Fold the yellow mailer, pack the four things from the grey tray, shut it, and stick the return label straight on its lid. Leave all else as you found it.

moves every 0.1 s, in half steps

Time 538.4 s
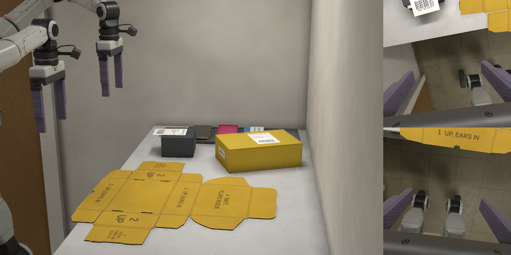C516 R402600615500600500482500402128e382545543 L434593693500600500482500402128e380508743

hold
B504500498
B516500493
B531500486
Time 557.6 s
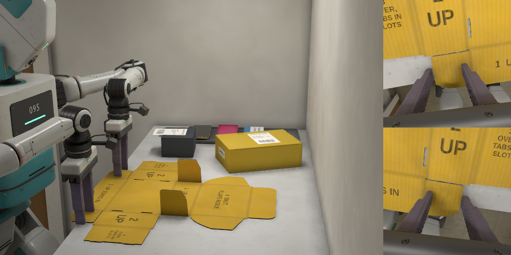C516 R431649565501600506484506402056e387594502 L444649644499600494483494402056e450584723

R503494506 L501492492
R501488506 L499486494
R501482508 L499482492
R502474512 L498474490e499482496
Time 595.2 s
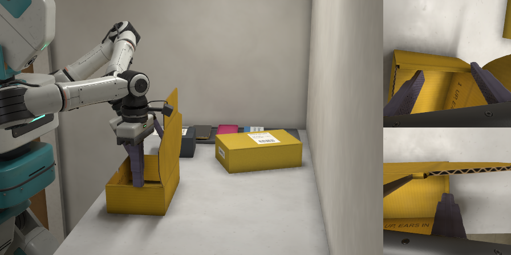C516 R466629570501600500469500405000e405565526 L475633624546589496587457525090e446548697

L501522504511522506500
L501524504515524506500
L503524504521522507500
L502524502523518506500
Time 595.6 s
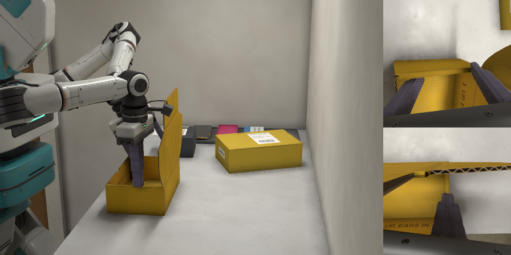C516 R466629570501600500469500405000e405565526 L475634625546589500589454508091e447548696

L502522502519514505500
L501516504515512504500
L501510506511510502500
L501504508508508499500
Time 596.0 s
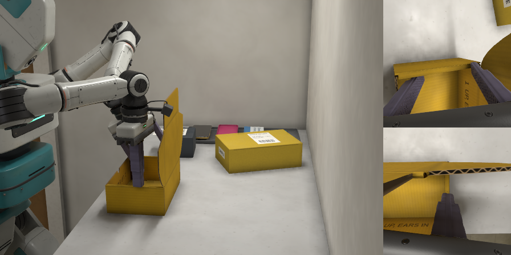C516 R466629570501600500469501405000e405565526 L475634624547588503588453500091e447547692

L502502510
L501504508
L501514506503500508500e502504502
L501528506503498516500e508512501
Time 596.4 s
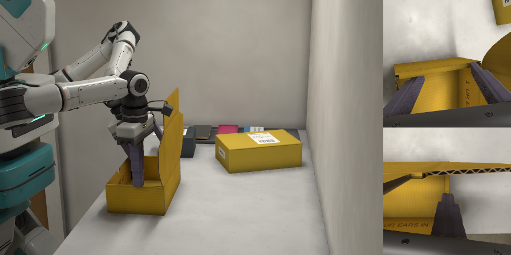C516 R466629570501600501469501405000e405565526 L475634624547588503588453498090e447547692

L503540508501500520500
L503552508502500522500
L503554508502500522500
L503550508501498518500
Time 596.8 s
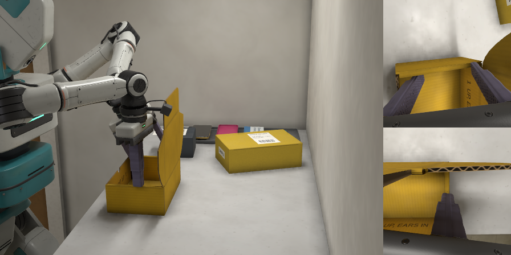C516 R466629570502600501469501405000e405565526 L475634624544590503590456498091e447548693

L505530503497488507500
L504504497493482497500
L489470498486494502500
L473434496482510513500
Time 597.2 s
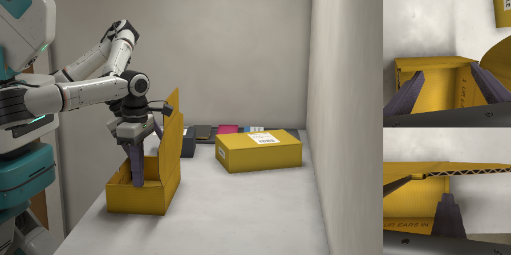C516 R466629570500600501469501405000e405565526 L473630624547588499588453506090e446546693

L471420495489526518500
L478430491497536519500e484498551
L489458492500524512500
L497486496501508504500
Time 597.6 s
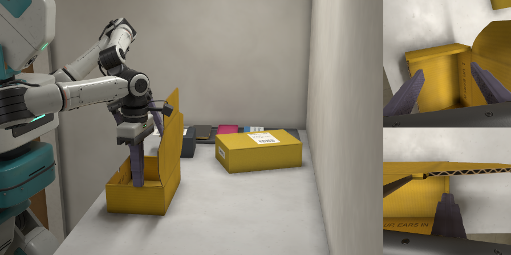C516 R466629570500600500469501405000e405565526 L469617622537592488592462490090e442545705

hold
hold
R485488472498504500500 L511510545507500521494
R468460442498508500500 L519518592513498540500
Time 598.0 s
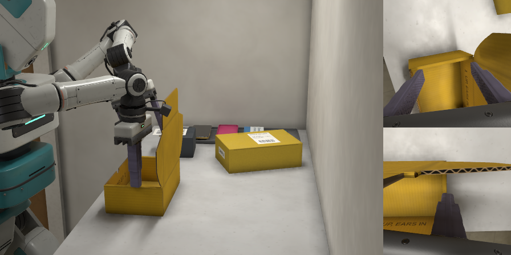C516 R464627566500600500468500405000e404564524 L471618629527596492595472489090e443547707

R454454418500512500500 L520520612514498546500
R442472404500514500500 L518516613513498542500
R440486394500514500500 L526514609511498529500e492534548
R440486394500514502500e419504438 L532514610506500513500e480530554
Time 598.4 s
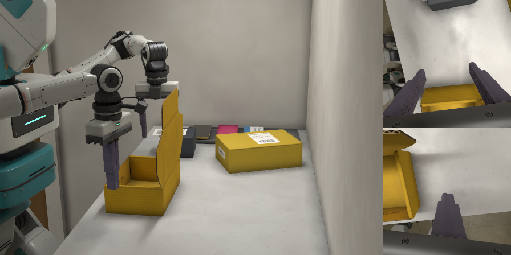C516 R452621545501600500458500409000e389564510 L476622653501600499599499489084e443557719

R438486395500514502500e418506446 L534510610503500504500e473530561
R442486402500514502500 L538508607e473532557
R464494439 L540508607e474534551
R489498480 L540508609e475530543
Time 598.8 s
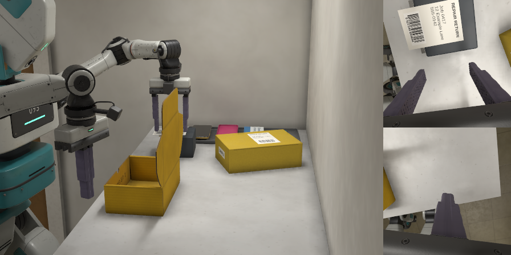C516 R442619528500600501452501413000e373566501 L485623677500600499599500489084e437565733

L540508609e476526536
R502500502498500500500 L540508607
L537506605
L537508605
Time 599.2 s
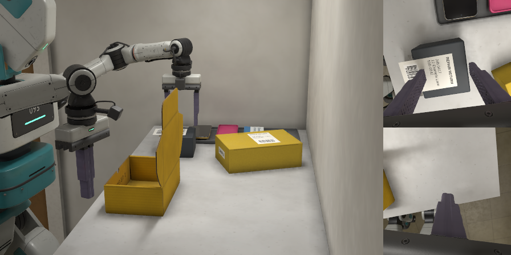C516 R442618529500600500452500413000e373565501 L494625700500600499599500489084e432571740

L539508605
L542508607
L540506607e502500500
L539506605
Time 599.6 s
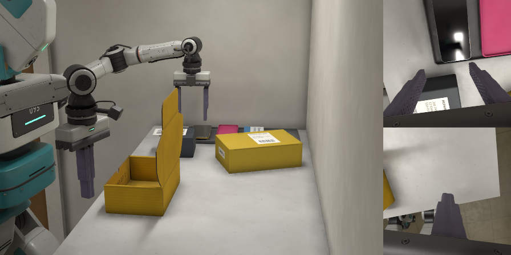C516 R442618529500600500452500412000e374565501 L502626724500600499599500489084e431574742

L541506605
L538506599
L524502561
L511500518
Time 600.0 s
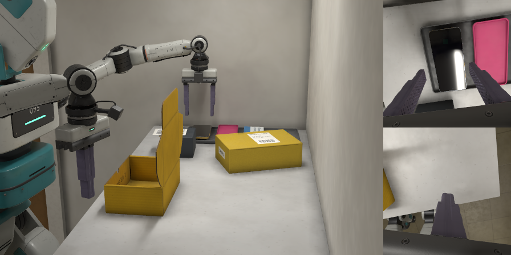C516 R442618529500600500452500412000e374565501 L508627740500600499599500489084e435574739

hold
L502500498
hold
hold
R498500500 L500498500
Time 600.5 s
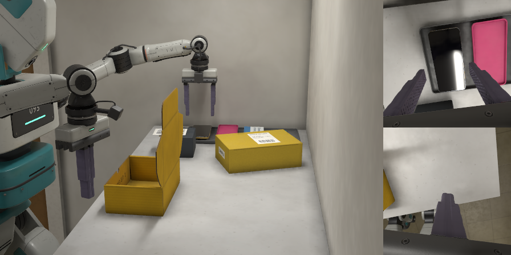C516 R442618529500600500452500412000e374565501 L509627740500600500599500489084e435574739

R498498500
hold
hold
hold
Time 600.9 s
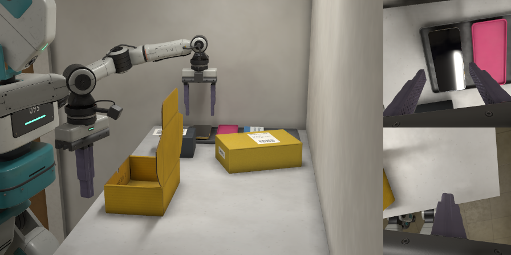C516 R442618529500600500452500412000e373565501 L509627740500600500599500489084e435574739

L502552500
L506598499500500500497
L504590501
L500550500
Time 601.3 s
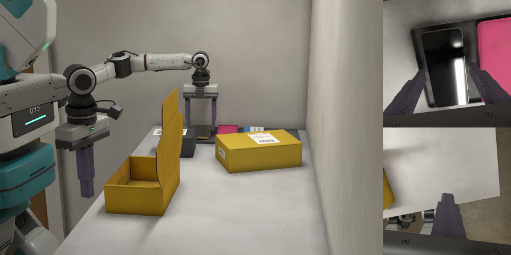C516 R442618529500600500452500412000e373565501 L509643740500600500599500489084e434579741

L500520498
L500506500
L500502500500500500497
hold
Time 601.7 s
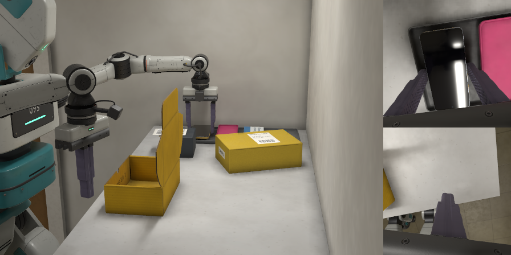C516 R442618529500600500452500412000e373565501 L509645740500600500599500489078e434580741

L500500500500500500497
hold
L500500500500500500497
hold
L500492500500500500497
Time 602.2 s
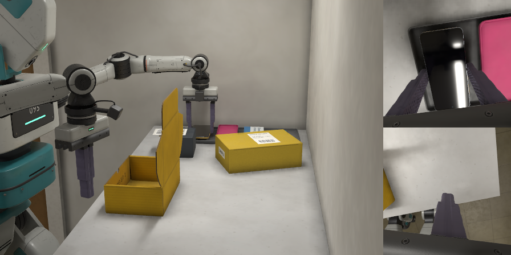C516 R442618529500600500452500412000e373565501 L509645740500600500599500489074e434580741

L500460500
L499422496
L493402481
L486406462
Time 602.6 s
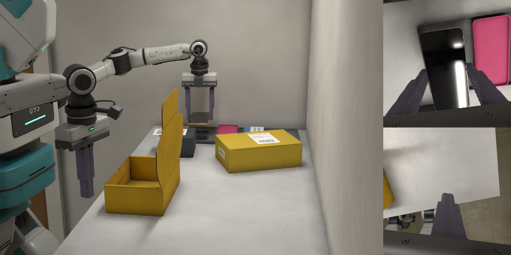C516 R442618529500600500452500412000e373565501 L509631738501600500599499489074e434576740

L472440430
L462476401500502502500e482492511
L456494392e487492508
L455496388498502502500e492494503
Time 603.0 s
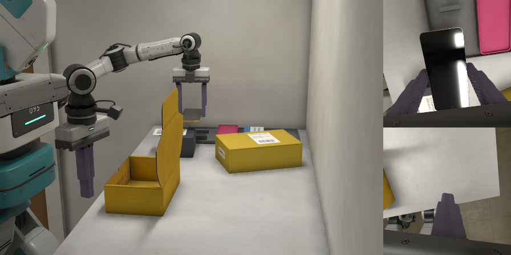C516 R442618529500600500452500412000e373565501 L500623717500600501599500488074e431573742

L455498388e500494498
L453498388498502500500e507490491
L453498386e512484484
L455498386498502500500e518478477
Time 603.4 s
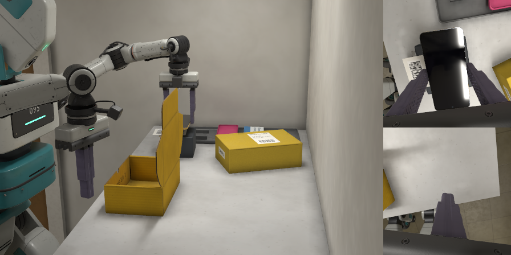C516 R442618529500600500452500413000e373565501 L491622696501600501599499487074e432571740

L457496385498504502500e523474470
L455498388e526472463
L455498386e527470457
L457498385496502501500e530468448
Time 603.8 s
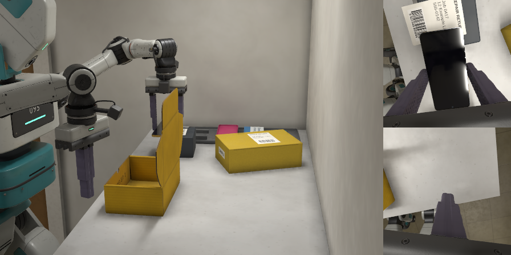C516 R442618529500600500452500412000e373565501 L480621669500600501599500485074e438564732

L463500384e532466438
L469500382e534466425
L474502379e536468413
L478502380
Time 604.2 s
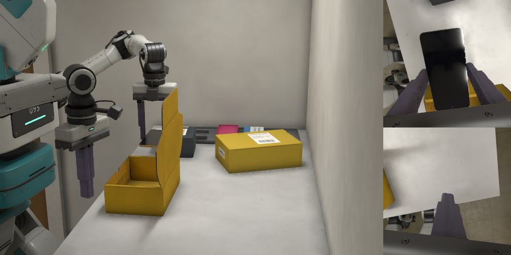C516 R442618529500600500452500412000e373565501 L473622646500600501599500484074e445557715

L480502380
L482504379
L482504379e517486394
L483504381e511488391
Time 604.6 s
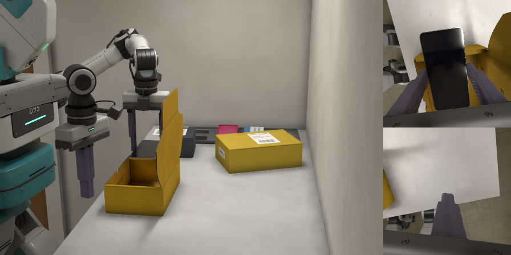C516 R442618529500600500452500412000e373565501 L469622621500600501599500484074e450553693

L485514383e507500392
L489526394
L493520434
hold
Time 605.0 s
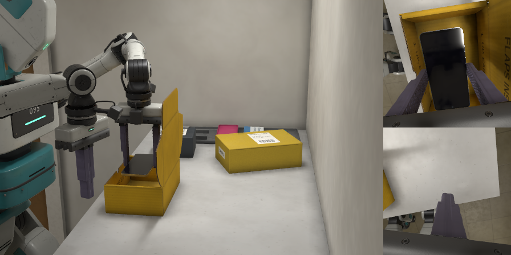C516 R442618528500600500452500413000e373565501 L466626600500600501599500484074e451554673

L502498500
L502498502500500500500
hold
hold
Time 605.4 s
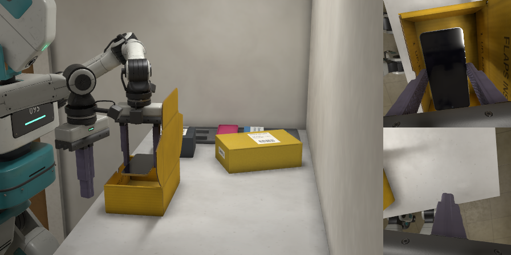C516 R442618529500600500452500412000e373565501 L466626599500600500599500484074e451554673

L498540500
L498580498
L498590498
L498578498
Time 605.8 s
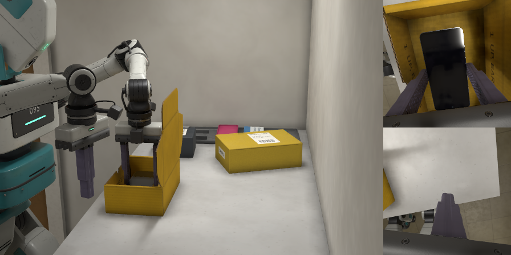C516 R442618529500600500452500412000e373565501 L466640599500600500599500484074e454560672

L498556498
L498534500500500500510
L500514500500500500509
hold
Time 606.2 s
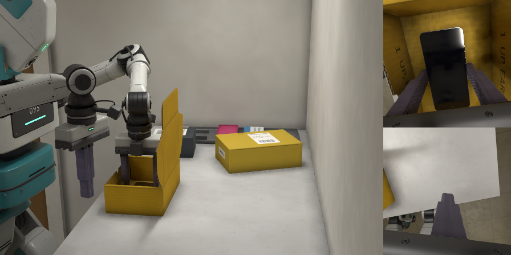C516 R442618529500600500452500412000e373565501 L465648599500600500599500484079e455563671

hold
hold
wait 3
L500450500e488472504
L500402502500500500503
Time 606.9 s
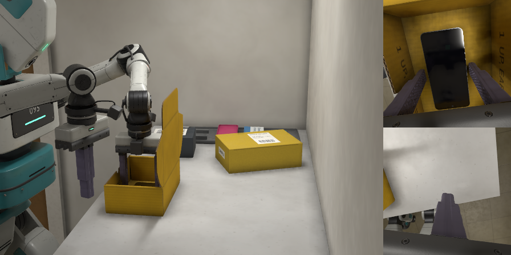C516 R442618529500600500452500412000e373565501 L465645599500600500599501485083e454561672

L503388520
L505404544504500499500
L510436575508498499500
L512468599510496500500
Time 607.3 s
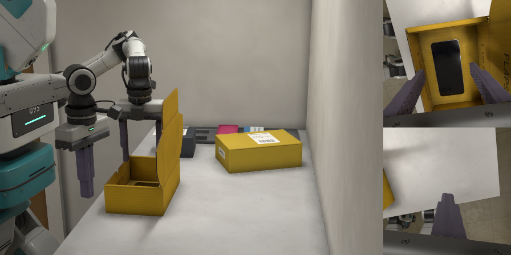C516 R442618529500600500452500412000e373565501 L467624608501600502599500485086e451553680

L516488613510496500500e489488581
L517492615510498500500
L515492615512498500500
L517494615512498500500
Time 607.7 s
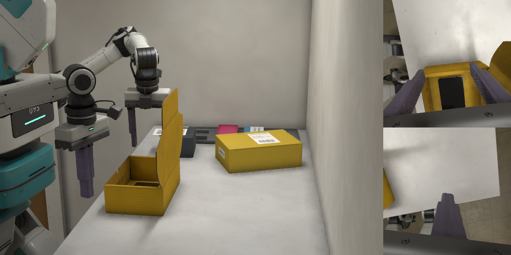C516 R442618529500600500452500412000e373565501 L470622630501600508599500487086e448552699

L521496614512496500500
L523496614512496500500e478508566
L529498613514496500500e477508558
L534500610514496500500e480514552
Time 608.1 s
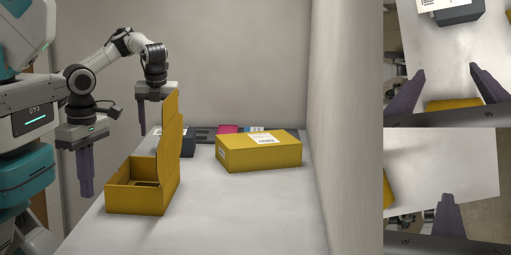C516 R442618529500600500452500412000e373565501 L476621658501598518599501490086e444554714

L538502609514496500500e481516548
L538502609514496498500
L538500609514498498500
L538500609514498500500
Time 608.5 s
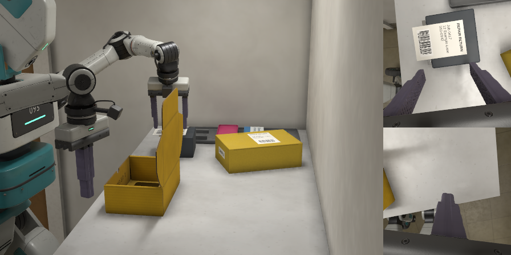C516 R442618529500600500452500412000e373565501 L484621682501596527600501492086e440559725

L540502609514496500500
L542504609514496498500e486512525
L546506606514496498500
L551506603512498498500
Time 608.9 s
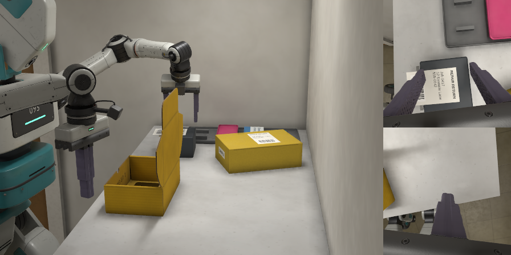C516 R442618529500600500452500412000e373565501 L493622706500593536600501496086e437563731

L557510600510498498500
L559512600510498498500
L561512600510498498500
L561512600510498496500
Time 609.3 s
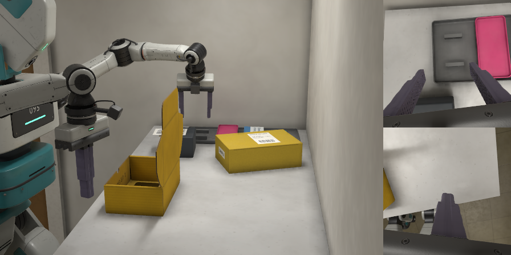C516 R442618529500600500452500412000e373565501 L506624728499591542600502498086e439566732

L560512598512498496500
L562512597512498498500e530526475
L563512599510500498500e537532468
L558512592510500496500
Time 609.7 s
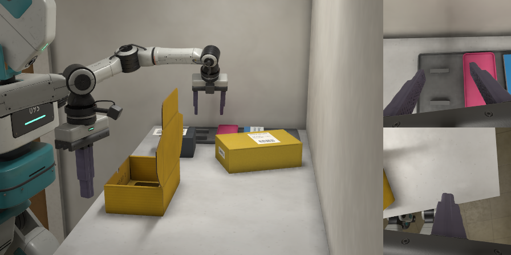C516 R442618529500600500452500412000e373565501 L517627746499588547600502500086e445572726

L538506557
hold
L506498499
hold
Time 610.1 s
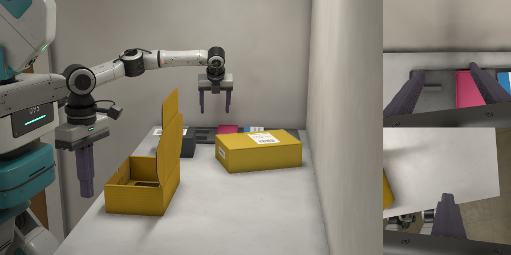C516 R442618529500600500452500412000e373565501 L523628757500587550600500500086e448574723

hold
hold
B504500497
B516500490
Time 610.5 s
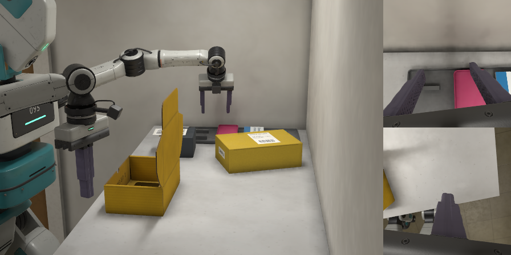C516 R442618528500600500451500413000e374565501 L525628755501587550600500499086e449574723

B532499480
B544499473
R502504498 L505502495 B547499471
B540499475
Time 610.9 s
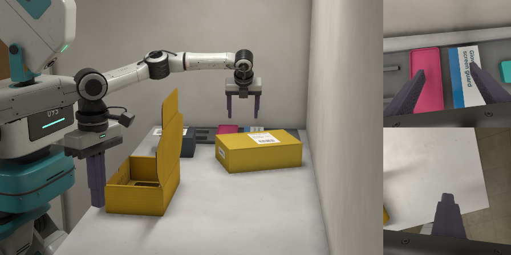C516 R451618515500600500444500417000e380565494 L552628734505587550600500491086e471574709

B526499483
L495496505
L495498505
hold
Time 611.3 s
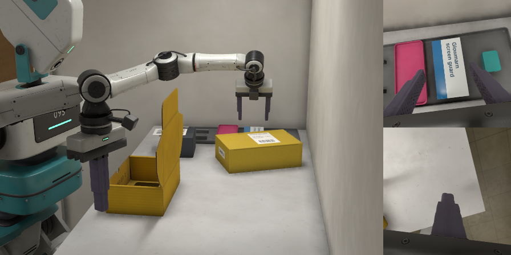C516 R452618511500600500443500418000e382565491 L558628729506587550599500489086e480574703

L502500500500500500500
hold
hold
L504534513
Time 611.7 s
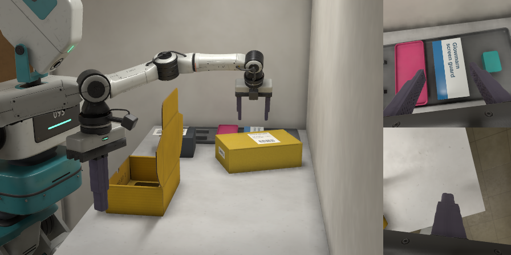C516 R452618511500600500443500418000e382565491 L558628729505587550599500489086e480574703

L508566525
L508568527
L506548521500500500497e503530504
L503532516
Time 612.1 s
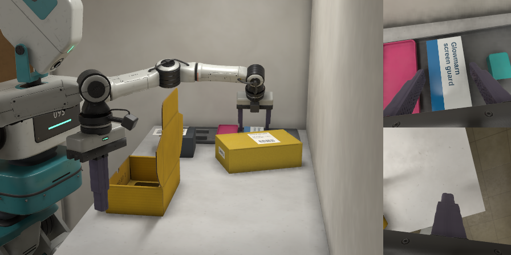C516 R453618511500600500443500418000e382565491 L559642735505587550599500489086e481580704

L502522514
L501512506500502500497
hold
L500500500500500500497
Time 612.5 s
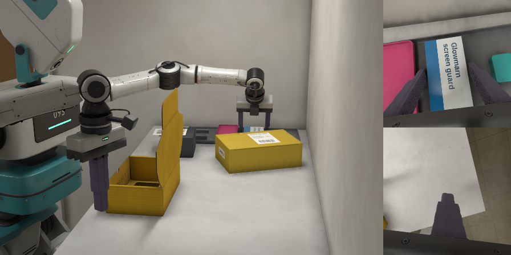C516 R453618511500600500443500418000e382565491 L560644736506586550599500489080e481582704

hold
L500500500498500500497
hold
L500500500500500500497
